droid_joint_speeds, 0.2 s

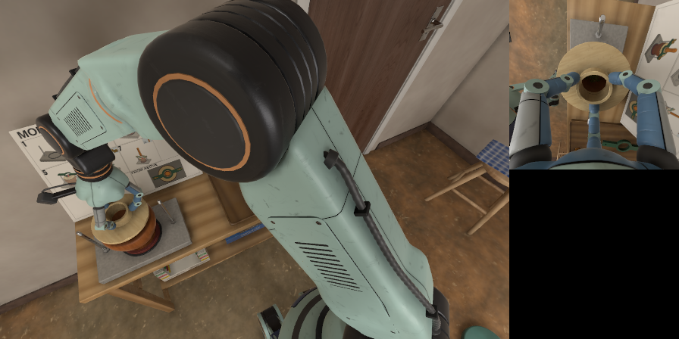R joints -40 29 91 8 49 54, 390 395 184, -4 20 -98, 94 -32 -11, 50, tips 0 -32 146, 28 17 146, -29 17 146. Torso joints 285. Base. Camera 39 183 706, 54 -22 -82, -38 -93 0

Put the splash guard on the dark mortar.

[-0.05, 0.07, -0.05, -0.13, 0.00, 0.13, 0.75, 0.000, 0.000, 0.000, 0.000, 0.000, 0.000, 0.000, 0.000, 0.000, 0.000, 0.000, 0.000, 0.00]
